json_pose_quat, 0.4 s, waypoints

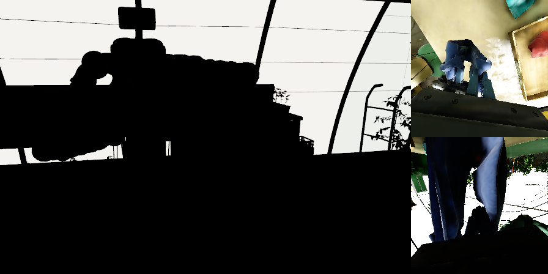R 669 47 989, 56 83 0, -82 55 -18, 6. L 712 6 1035, 0 0 -100, 83 -56 0, 7. Base. Camera 1862 -8 1282, -95 22 -23, 22 98 1
{"right": {"position": [0.669, 0.047, 0.989], "rotation": [0.652, -0.388, 0.591, 0.274], "gripper": 0.006}, "left": {"position": [0.712, 0.006, 1.035], "rotation": [0.001, 0.883, 0.469, -0.001], "gripper": 0.007}, "base": [0.000, 0.000, 0.000]}

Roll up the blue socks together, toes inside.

{"right": {"position": [0.669, 0.048, 0.990], "rotation": [0.624, -0.335, 0.624, 0.330], "gripper": 0.007}, "left": {"position": [0.711, 0.006, 1.039], "rotation": [0.001, 0.883, 0.468, -0.001], "gripper": 0.008}}
